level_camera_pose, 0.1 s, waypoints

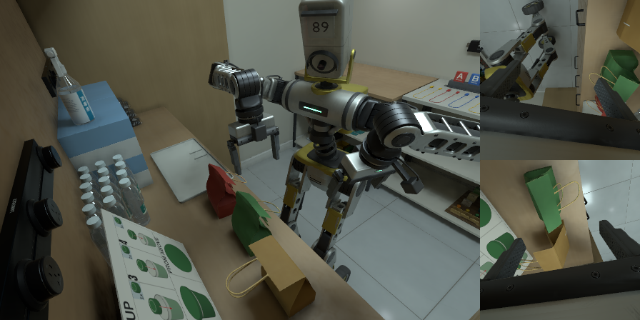R 13 392 542, 8 99 -15, 89 0 47, 110. L 239 420 446, -7 95 30, -97 0 -23, 110. Base. Camera 1574, -5 57 82, 100 9 0
R503598386508599485589500547110 L560605362493595530403500477110 B500500500

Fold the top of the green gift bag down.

done
